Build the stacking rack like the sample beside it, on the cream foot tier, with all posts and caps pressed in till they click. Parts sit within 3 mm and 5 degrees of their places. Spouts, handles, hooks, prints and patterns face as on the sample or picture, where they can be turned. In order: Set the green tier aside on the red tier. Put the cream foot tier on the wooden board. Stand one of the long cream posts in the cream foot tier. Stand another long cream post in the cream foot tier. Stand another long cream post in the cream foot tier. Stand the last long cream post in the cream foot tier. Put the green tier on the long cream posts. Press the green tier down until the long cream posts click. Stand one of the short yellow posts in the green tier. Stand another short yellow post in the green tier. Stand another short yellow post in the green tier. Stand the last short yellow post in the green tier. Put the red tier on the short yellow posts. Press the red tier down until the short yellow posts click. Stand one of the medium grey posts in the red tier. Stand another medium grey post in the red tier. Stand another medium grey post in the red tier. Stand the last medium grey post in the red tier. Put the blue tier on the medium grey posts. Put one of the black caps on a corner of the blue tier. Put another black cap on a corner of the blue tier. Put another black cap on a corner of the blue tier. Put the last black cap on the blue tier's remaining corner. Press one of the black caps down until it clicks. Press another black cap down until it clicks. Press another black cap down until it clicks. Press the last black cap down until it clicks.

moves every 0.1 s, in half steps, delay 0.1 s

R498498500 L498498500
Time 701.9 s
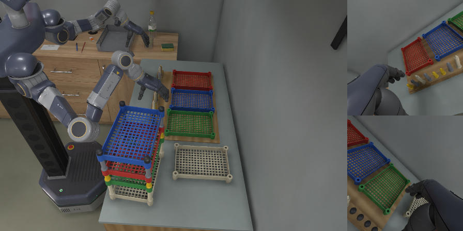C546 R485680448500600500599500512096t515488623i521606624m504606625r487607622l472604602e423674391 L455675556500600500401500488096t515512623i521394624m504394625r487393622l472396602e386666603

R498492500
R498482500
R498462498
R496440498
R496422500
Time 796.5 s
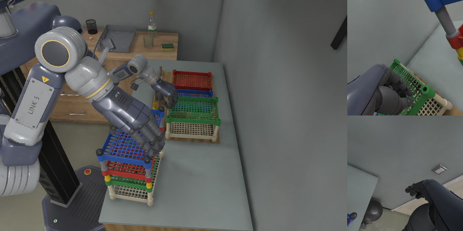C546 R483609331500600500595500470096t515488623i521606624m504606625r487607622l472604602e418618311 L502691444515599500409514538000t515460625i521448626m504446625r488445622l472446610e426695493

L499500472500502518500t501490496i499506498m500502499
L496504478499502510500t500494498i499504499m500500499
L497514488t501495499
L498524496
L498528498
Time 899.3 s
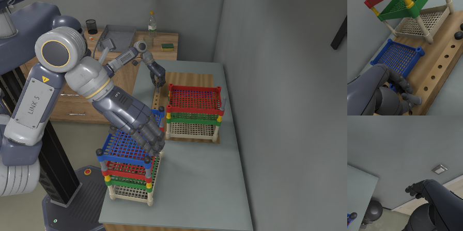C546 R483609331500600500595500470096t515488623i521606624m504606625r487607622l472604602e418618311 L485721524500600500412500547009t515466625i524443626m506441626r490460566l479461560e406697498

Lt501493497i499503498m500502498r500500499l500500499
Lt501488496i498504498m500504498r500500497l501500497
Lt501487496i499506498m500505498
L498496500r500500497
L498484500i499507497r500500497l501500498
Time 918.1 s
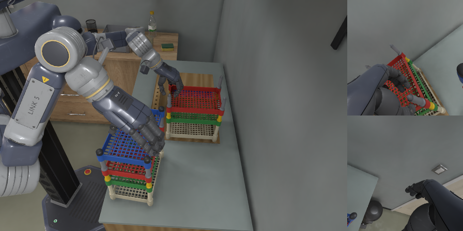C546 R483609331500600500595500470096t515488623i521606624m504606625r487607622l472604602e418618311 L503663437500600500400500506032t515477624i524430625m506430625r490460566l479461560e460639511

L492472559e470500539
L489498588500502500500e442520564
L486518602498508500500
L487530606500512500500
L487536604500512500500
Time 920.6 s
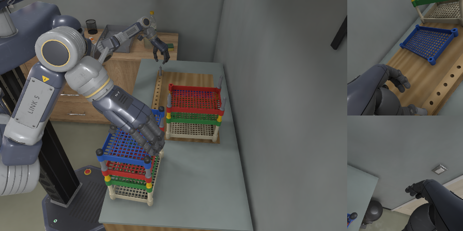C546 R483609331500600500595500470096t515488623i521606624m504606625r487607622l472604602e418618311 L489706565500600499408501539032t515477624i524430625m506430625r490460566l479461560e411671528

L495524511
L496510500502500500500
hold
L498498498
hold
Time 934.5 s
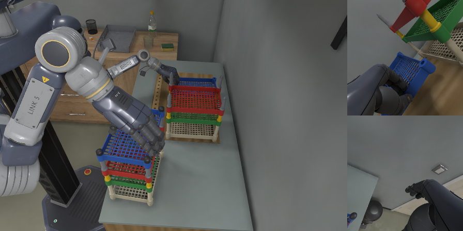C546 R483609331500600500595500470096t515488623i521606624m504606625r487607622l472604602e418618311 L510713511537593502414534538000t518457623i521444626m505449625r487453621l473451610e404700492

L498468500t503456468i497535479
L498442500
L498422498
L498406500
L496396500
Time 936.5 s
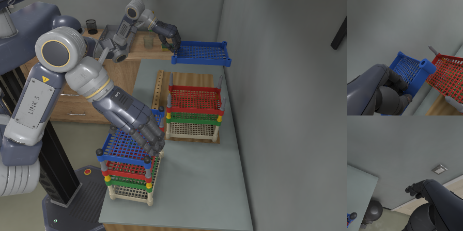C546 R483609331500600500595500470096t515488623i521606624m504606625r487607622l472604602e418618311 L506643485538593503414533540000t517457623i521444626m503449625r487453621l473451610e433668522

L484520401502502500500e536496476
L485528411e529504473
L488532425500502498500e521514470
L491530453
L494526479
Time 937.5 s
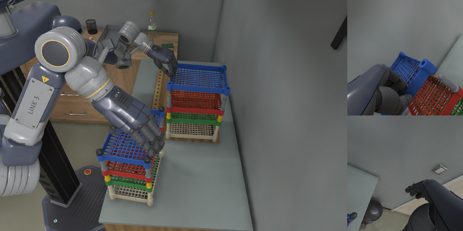C546 R483609331500600500595500470096t515488623i521606624m504606625r487607622l472604602e418618311 L503654456538593504415533542000t517457623i521444626m503449625r487453621l473451610e440672514

L496514500500498500500
L496516500
L496514502500496498500
hold
hold
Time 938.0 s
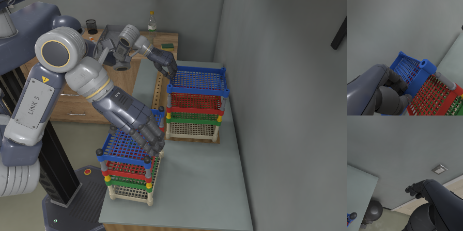C546 R483609331500600500595500470096t515488623i521606624m504606625r487607622l472604602e418618311 L503657456537593504415532541000t516457623i521444626m504449625r488452621l473451610e438676513

hold
L498504500
L498510500
L498514500
L496514500
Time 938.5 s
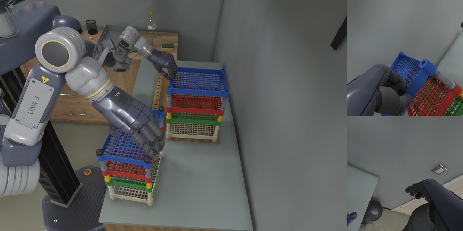C546 R483609331500600500595500470096t515488623i521606624m504606625r487607622l472604602e418618311 L503659457537593505414533540000t516457623i521444626m504449625r488452621l473451610e437677512

L496514500
L498512500
hold
hold
hold
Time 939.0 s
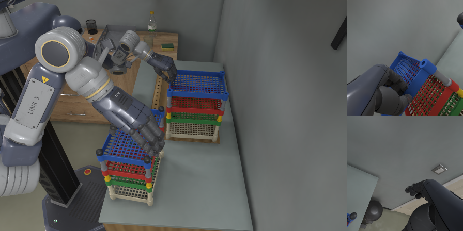C546 R483609331500600500595500470096t515488623i521606624m504606625r487607622l472604602e418618311 L503663457538593505414533540000t516457623i521444626m504449625r488452621l473451610e434680511

L496498500498500500500t498476488i499520491m501509495r500503499
Lt499500500i500501500m500501500r500501500
L498498500500500500500t500501500i501498500m500499500r500498500l500498500
Lt500502500i503497500m500498500r500497500l500497500
Lt500502499i501497499m500496499r500495500l500495500
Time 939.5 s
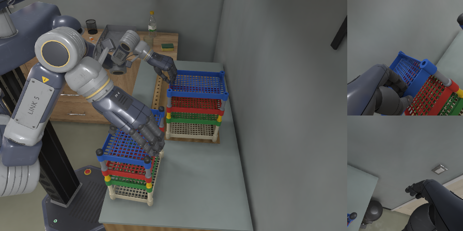C546 R483609331500600500595500470096t515488623i521606624m504606625r487607622l472604602e418618311 L503663457537593504414533540000t517459624i520443626m504448626r488452622l473450610e434680511

Lt499508500i501493499m500490499r500488500l499489500
Lt498515501i501489500m500486500r500483500l500482500
Lt499512501i500493500r500487500
Li500497500r500493500
Lt500501500m500499500
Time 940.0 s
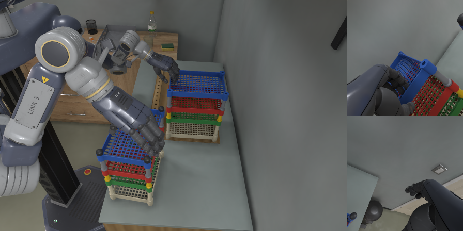C546 R483609331500600500595500470096t515488623i521606624m504606625r487607622l472604602e418618311 L503663457537593504414533540026t515473624i521432625m504433625r488434621l473431610e434680511

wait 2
L498496500
L498492500
L496486500
L496482500
L498472498
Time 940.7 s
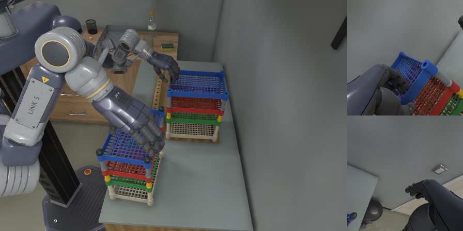C546 R483609331500600500595500470096t515488623i521606624m504606625r487607622l472604602e418618311 L503662457537593504414533540026t515473624i521432625m504433625r488433621l473430609e435679512

L498458498e533460513
L498456500
L498468500
L498480500
hold
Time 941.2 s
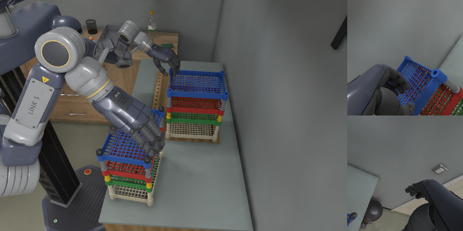C546 R483609331500600500595500470096t515488623i521606624m504606625r487607622l472604602e418618311 L503653456537593504414533540026t515473624i521432625m504433625r488433621l473430609e442671514

hold
hold
Lt500502501i500498501
Lt499509502i501489502m500494501r500504498l500501499
Lt499523502i502477502m500481502r501518486l503514495
Lt500532499i502468499m501469501r502528464l506528480
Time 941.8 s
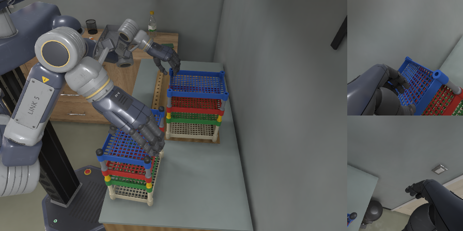C546 R483609331500600500595500470096t515488623i521606624m504606625r487607622l472604602e418618311 L503652457537593504414533540037t515479626i521425627m504429626r488436620l473431609e442670514

Lt501529497m502469499r502521454l506528462
Li501486497m502479498r501508462l502515461
Li501495498r500500484l500504475
Lr500500496l500499488
Lr500500498
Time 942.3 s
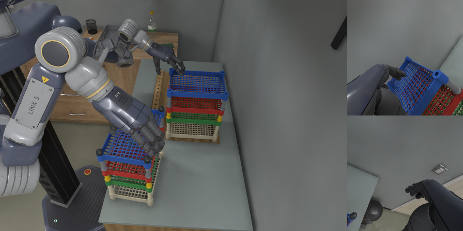C546 R483609331500600500595500470096t515488623i521606624m504606625r487607622l472604602e418618311 L503652457537593504414533540096t515512623i524396625m506394626r490461569l478462564e442670514

L496492500t500493501i500510501m500509500r500499497l501499497
L496478500t500489501i500516501m500512500
L498454500t499487501i500514501m500511500
L498426498t499488500i500512500m500511500
L498412498t500488500i500512500m500512500
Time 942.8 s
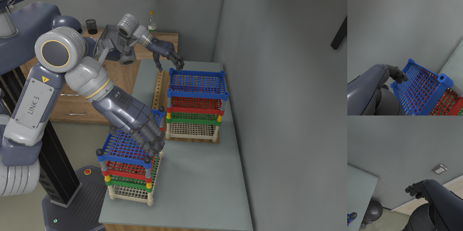C546 R483609331500600500595500470096t515488623i521606624m504606625r487607622l472604602e418618311 L503644457537593504414533540076t515500624i524411625m506406626r490460566l479461560e446666514

L496410498t500488500i500511500m500512500e541414504
L492428501500500502500t500488500i500505500m500512500e523418512
L486458503498498504500t500496500i500504500m500505500e506442516
L475494507497494512500t500497500m500505500e492462521
L461528510496490521500t500497500m500503500e477474531
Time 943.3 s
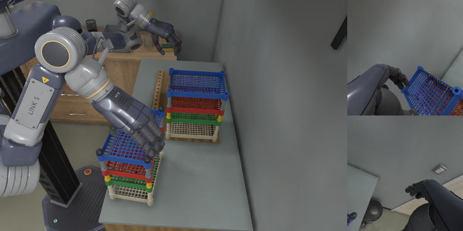C546 R483609331500600500595500470096t515488623i521606624m504606625r487607622l472604602e418618311 L501627457534594504413530538048t515485624i524423626m506421626r490460566l479461560e454645517

L451550513495488527500t501488498i499506499m500507498r500500499l500500499e462480542
L443560516495486531500t500498500i500501500m500501500r500499500l500501500e451474549
L441568514495486533500r500499500e443470550
L445576514495488531500e438478545
L461586510494490523500e434490541
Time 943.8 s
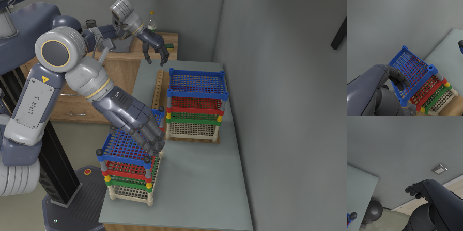C546 R483609331500600500595500470096t515488623i521606624m504606625r487607622l472604602e418618311 L488641460510599502404509527040t515480624i524426625m506425625r490459566l479461560e443638528

L483600506l500499500e444526526
L494606501r500501500e459560510
L498606500500500500500e464574500
L498606500e459572496
L496606500e455568495
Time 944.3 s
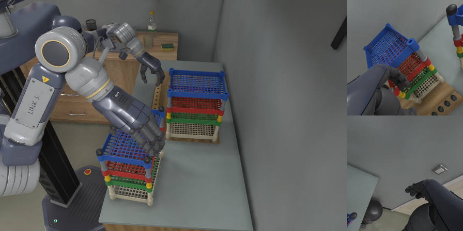C546 R484609331500600500595500470096t515488623i521606624m504606625r487607622l472604602e418618311 L483672461499600500403499522042t515482624i524425625m506424626r490460566l479461560e428647534

L496606500e453564491
L496606500e451560489
L498606500e452554487
L498606500e454548485
L498604500e458540484
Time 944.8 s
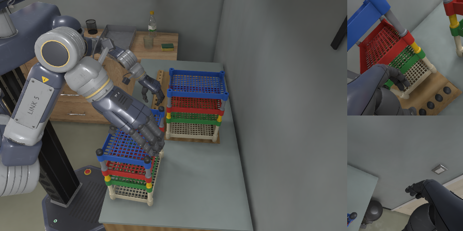C546 R483609331500600500595500470096t515488623i521606624m504606625r487607622l472604602e418618311 L482702461500600500403500523042t515482624i524425625m506424626r490460566l479461560e414665532

L496596500
L496578500
L498552500e491510495
L498528500e504496504
hold
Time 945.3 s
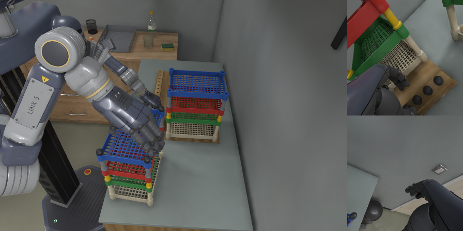C546 R483609331500600500595500470096t515488623i521606624m504606625r487607622l472604602e418618311 L482723461500600500403500523042t515482624i524425625m506424626r490460566l479461560e406672528

L498500500
hold
hold
L498506498t500495500i500505500m500505500e506496501
L496518496e508492503
L496526498t500495500i500505500m500506500e511490505
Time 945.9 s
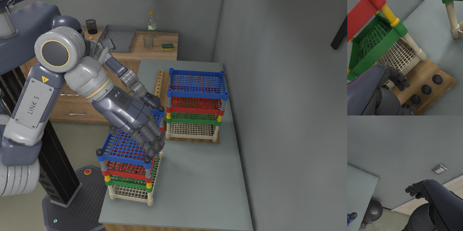C546 R483609331500600500595500470096t515488623i521606624m504606625r487607622l472604602e418618311 L482724461500600500403500522040t515481625i524426626m506425626r490460566l479461560e407671529

L496530500t500495500i500505500m500506500e506498501
L498526500t500496500i500505500m500506500
L498518500t500495500i500506500m500506500
L496510500t500495500i500506500m500506500
Lt500495500i500506500m500506500
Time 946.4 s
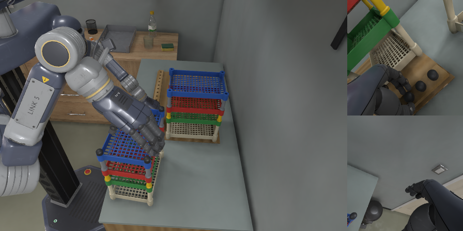C546 R483609331500600500595500470096t515488623i521606624m504606625r487607622l472604602e418618311 L482731461500600500403500523021t515472625i524436626m506436626r490460566l479461560e407671529

Lt500495500i500506500m500506500
Lt500499499i500502499m500502499
Lt500495498i499503499m500503498r500500499l500500499
Lt501490497i499504498m500505497r500500497l500500497
Lt501487496i499506498m500506497l501500497
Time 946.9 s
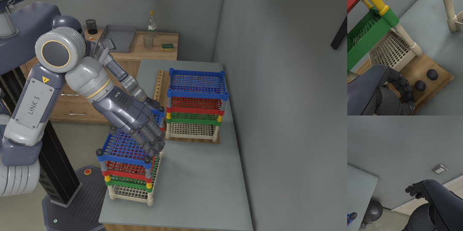C546 R484609331500600500595500470096t515488623i521606624m504606625r487607622l472604602e418618311 L482732461500600500403500523016t515470624i524439626m506439626r490460566l478461559e407671529

L498498500t501489497r500500497
Lr500500497l501499498
Ll501500498
L498496500r500500497l500500498
L498484500r500500497l500500498
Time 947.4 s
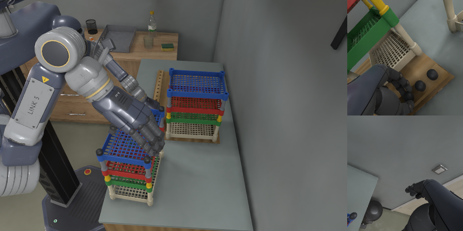C546 R483609331500600500595500470096t515488623i521606624m504606625r487607622l472604602e418618311 L482732461500600500403500522014t515469624i524440625m507439625r490460561l479460555e407671529

L498468500
L498442500r500499498l500499498
L498418500
L498402500
L498394498r500499498l500499498e536454518
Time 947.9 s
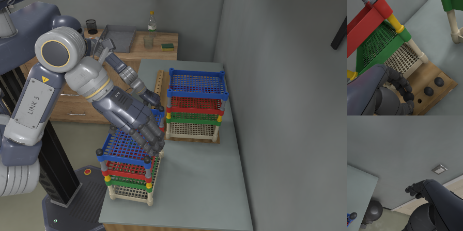C546 R483609331500600500595500470096t515488623i521606624m504606625r487607622l472604602e418618311 L482719461500600500403500522014t515469624i524440625m507439625r490460558l478459553e409667531

L498390498e540448518
L498392500e542448514
L498392500r499498499e541446510
L498392498e543442508
L502392498e545438503
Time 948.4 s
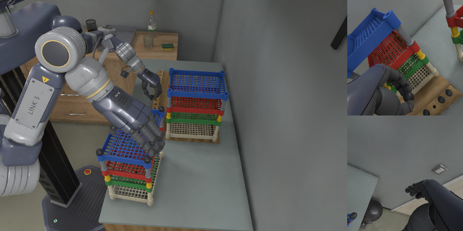C546 R483609331500600500595500470096t515488623i521606624m504606625r487607622l472604602e418618311 L482687461500600500403500523014t515469624i524440625m507439625r490458556l478458551e419653536

L506392497e546436497
L517394492e552434493
L531402487500498500500e559434484
L552416477500496500500e568438473
Re500498500 L573434470500494500500e572446460
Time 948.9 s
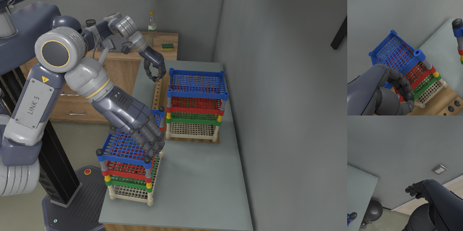C546 R483609331500600500595500470096t515488623i521606624m504606625r487607622l472604602e418618311 L488658459500600500402500522014t515469624i524440625m507439625r490457556l478458551e432635534

L587452467500494500500e570456455
L593464466500494500500e565468451
L595472466500494498500e562472443
L597478466500494498500e558474440
L597482466500492498500
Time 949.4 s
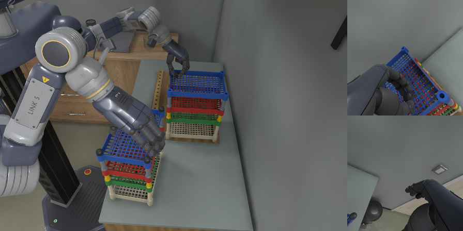C546 R484610331500600500595500470096t515488623i521606624m504606625r487607622l472604602e418618311 L513647450499600500401499516014t515469624i524440625m507439625r490457556l478458551e451623522

L599482466500492498500
L599484468500494498500
L599486468502494498500e544482421
L599488468502492498500e539478413
L597490468500492496500e538486406
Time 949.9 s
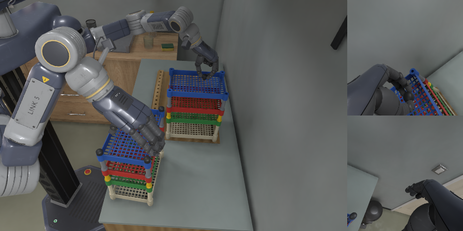C546 R484609331500600500595500470096t515488623i521606624m504606625r487607622l472604602e418618311 L541642440499600500401499510014t515469624i524440625m507439625r490457556l478458551e466618502

L591504470500494496500e530496406
L580520476502496498500
L549528487
L520530498
L504520504
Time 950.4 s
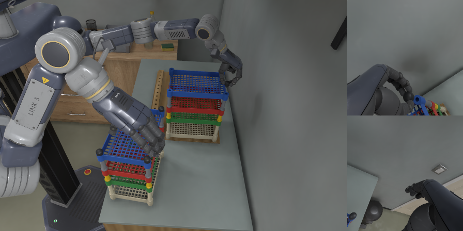C546 R484610330500600500595500470096t515488623i521606624m504606625r487607622l472604602e418618311 L561646433499600500400499506014t515469624i524440625m507439625r490457556l478458551e473616480

hold
L498500504500498498500
hold
hold
L498512500
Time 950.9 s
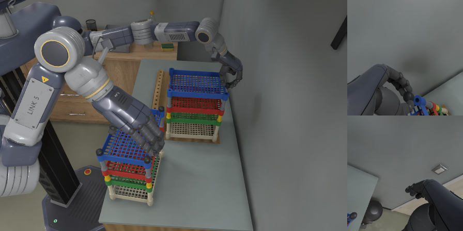C546 R483609331500600500595500470096t515488623i521606624m504606625r487607622l472604602e418618311 L562647434500600500400500505014t515469624i524440625m507439625r490457556l478458551e473618480

L498526502
L498532502
L498530502
L498526502
L498520502
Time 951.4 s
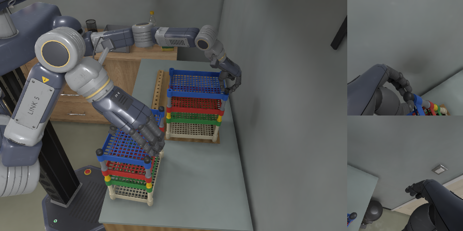C546 R483609331500600500595500470096t515488623i521606624m504606625r487607622l472604602e418618311 L562654434500600500400500505014t515469624i524440625m507439625r490457556l478458551e474622481

L496510500
L496502500
hold
hold
Lt501492498i499505499m499504499
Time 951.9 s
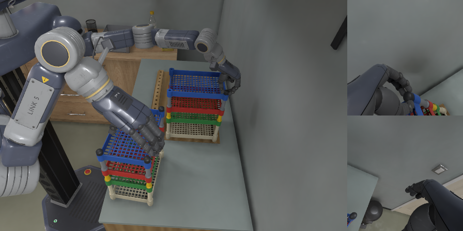C546 R483609331500600500595500470096t515488623i521606624m504606625r487607622l472604602e418618311 L562657434500600500400500505014t515469624i524440625m507439625r490457556l478458551e474623482

Lt500497500i500502500m500501500
Lt500501500i500499500m500499500
Lt500502500i500498500m501498500
Lt500503500i500496500m500497500
Lt500504500i500495500m500496500
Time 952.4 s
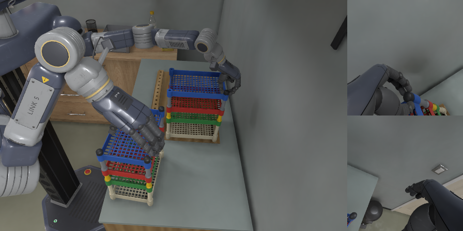C546 R483609331500600500595500470096t515488623i521606624m504606625r487607622l472604602e418618311 L562657434500600500400500505018t515471624i524438626m507438626r490457556l478458551e474623482

Lt500511500i500487500m500488500r500502504l500501504
Lt500509500r500501504l500501503
Lr500502507l501502505
Li499498500l500500503
Lr500500504l500499503
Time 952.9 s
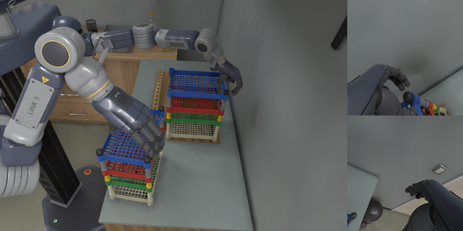C546 R483609331500600500595500470096t515488623i521606624m504606625r487607622l472604602e418618311 L562657434500600500400500505041t515481624i524425626m507425626r490459562l478460555e474623482

Lr500500502l500500502
Lr500500502
Lr500500502
Ll501500501
Lr500500501
L496496500
L496492500l500501501
L498488500
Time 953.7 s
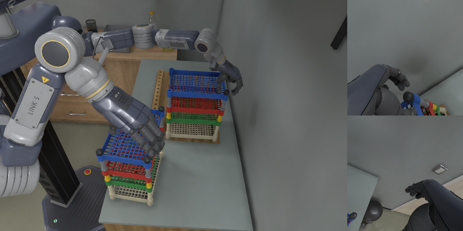C546 R483609331500600500595500470096t515488623i521606624m504606625r487607622l472604602e418618311 L562657434500600500400500505042t515482624i523425626m507425626r490460566l479460559e474623482

L498480500
L494468503
L483456506e496474504
L465450510
L435462517500504500500
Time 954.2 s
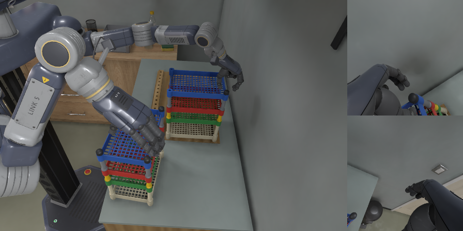C546 R484609331500600500595500470096t515488623i521606624m504606625r487607622l472604602e418618311 L561650434500600500400500505042t515482624i523425626m507425626r490460566l478461559e473619482

L410482525500508500500
L399498531500508500500e469508588
L395508531500506502500e464512582
L394514529500506502500e461512574
L396516527498506502500e461516566
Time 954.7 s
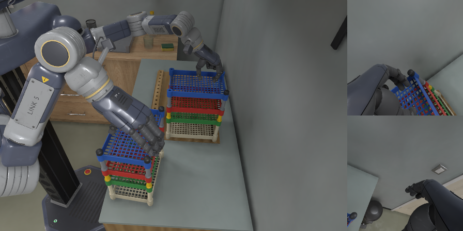C546 R483609331500600500595500470096t515488623i521606624m504606625r487607622l472604602e418618311 L538646440501600501401501511042t515482624i523425626m507425626r490460566l478461559e465619503

L394516527500506502500e458518563
L394514527500508502500e456520559
L396516527500508502500e453520555
L396520527500508502500e451522551
L398526523500508502500e451524547
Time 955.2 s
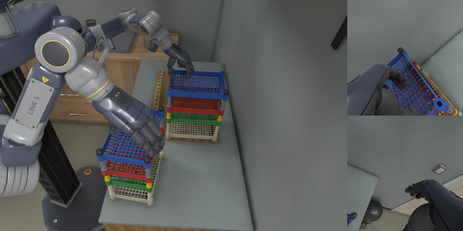C546 R483609331500600500595500470096t515488623i521606624m504606625r487607622l472604602e418618311 L510650447501600501401501517042t515482624i523425626m507425626r490460566l478461559e452624521

L399534518e454526539
Re502504502 L411550513500504502500e455536533
L429568509500506502500e460546524
L452586505e464552520
L472600503e469560511
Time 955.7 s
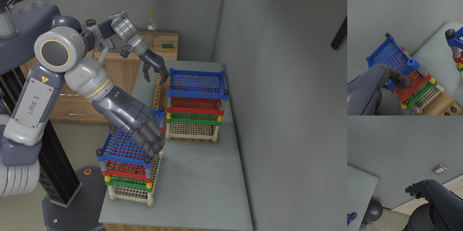C546 R483609331500600500595500470096t515488623i521606624m504606625r487607622l472604602e418618311 L485662452501600501403501522042t515482624i523425626m507425626r490460566l478461559e439633531

L486604501e472562505
L492604499e472564503
L494602499e472562499
L496602500e472554497
L498604502e469552495
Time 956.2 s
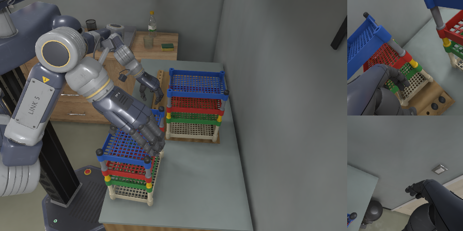C546 R484609331500600500595500470096t515488623i521606624m504606625r487607622l472604602e418618311 L481691452500600500403500523042t515482624i523425626m507425626r490460566l478461559e430650533

L500604500e471552493
L498598500e475546491
L498586502e477538490
L498562500e485528492
L498538500
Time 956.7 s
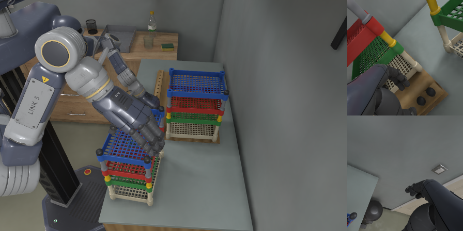C546 R483609331500600500595500470096t515488623i521606624m504606625r487607622l472604602e418618311 L481718452500600501403500523042t515482624i523425626m507425626r490460566l478461559e422663530

L498516500
hold
L498500500
hold
Lt500496500i500505500m499505500
L498506498t500495500i500506500m499506500
